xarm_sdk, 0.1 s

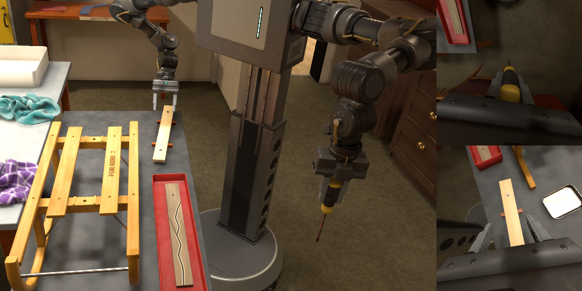R 83 -357 878, 46 34 -82, 59 -81 0, 70. L 501 527 1136, 0 0 -100, -53 85 0, 29. Base. Camera 1308 717 1744, -71 -45 -54, -58 81 8
right.set_servo_cartesian([83.1, -356.7, 877.9, 180.0, -34.8, 36.2])
right.set_gripper_position(543)
left.set_servo_cartesian([501.4, 527.2, 1136.3, 179.9, -0.1, -148.2])
left.set_gripper_position(222)
base.move(0.0, 0.0, 0.0)

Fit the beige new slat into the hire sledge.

right.set_servo_cartesian([79.6, -359.4, 868.9, 180.0, -34.8, 36.2])
right.set_gripper_position(513)
left.set_servo_cartesian([501.5, 527.2, 1136.5, 179.9, -0.1, -148.2])
left.set_gripper_position(2)
base.move(0.0, -0.1, 0.0)
